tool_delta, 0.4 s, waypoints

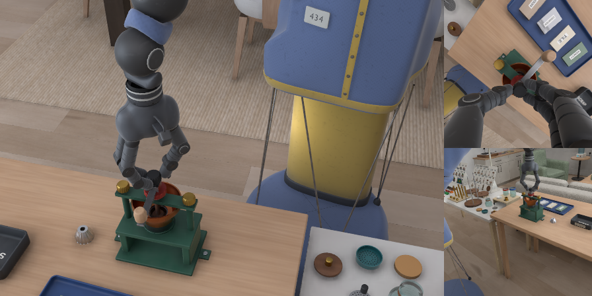R -130 702 713, 0 100 0, -90 0 -43, 19, tips 0 -20 176, 15 21 178, -15 21 178. Camera 925, 0 67 74, 100 0 0

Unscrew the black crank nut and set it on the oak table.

R500500499500500513508t500496501i500505500m500505500
